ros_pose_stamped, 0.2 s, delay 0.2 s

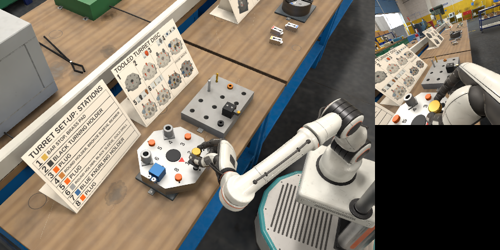R 582 335 176, 79 -15 -60, -19 -98 0, 13, tips 22 43 176, 21 91 178, 10 64 89, -14 61 80, -31 59 72. Base. Camera 329 1000 1223, 25 -57 -78, -92 -40 -1
pose: {position: {x: 0.5816, y: 0.3349, z: 0.1764}, orientation: {x: 0.890, y: -0.084, z: 0.446, w: 0.044}}
gripper: {position: 0.0134}
thumb: {thumb_x: 0.0216, thumb_y: 0.0426, thumb_z: 0.1765}
index: {index_x: 0.0215, index_y: 0.0909, index_z: 0.1778}
middle: {middle_x: 0.0097, middle_y: 0.0636, middle_z: 0.0885}
ring: {ring_x: -0.0140, ring_y: 0.0613, ring_z: 0.0795}
little: {little_x: -0.0309, little_y: 0.0591, little_z: 0.0724}
base: {forward: 0.0000, left: 0.0000, turn_left: 0.000}

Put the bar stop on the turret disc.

pose: {position: {x: 0.5821, y: 0.3365, z: 0.1743}, orientation: {x: 0.889, y: -0.081, z: 0.448, w: 0.041}}
gripper: {position: 0.0002}
thumb: {thumb_x: 0.0261, thumb_y: 0.0734, thumb_z: 0.1664}
index: {index_x: 0.0265, index_y: 0.0611, index_z: 0.1670}
middle: {middle_x: 0.0096, middle_y: 0.0636, middle_z: 0.0893}
ring: {ring_x: -0.0142, ring_y: 0.0616, ring_z: 0.0790}
little: {little_x: -0.0304, little_y: 0.0591, little_z: 0.0725}
base: {forward: -0.0001, left: -0.0002, turn_left: 0.000}
